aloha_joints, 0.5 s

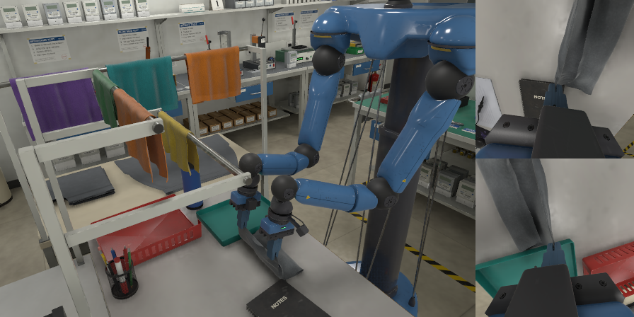R joints -10 12 100 -3 -101 -77, 539 -142 99, 19 -1 -98, 98 -5 20, 2. L joints -22 18 91 -4 -99 -72, 550 39 100, 19 -1 -98, -98 5 -19, 2. Torso joints 675. Base. Camera 1057 674 834, -48 -76 -45, -83 56 -5
[-0.389, 0.322, 1.594, -0.069, -1.732, -1.250, 0.02, -0.181, 0.216, 1.741, -0.048, -1.765, -1.352, 0.02, 0.675, 0.000, 0.000, 0.000]

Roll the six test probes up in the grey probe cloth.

[-0.431, 0.181, 1.799, -0.101, -1.718, -1.224, 0.05, -0.218, 0.073, 1.931, -0.079, -1.736, -1.324, 0.01, 0.675, 0.000, 0.000, 0.000]
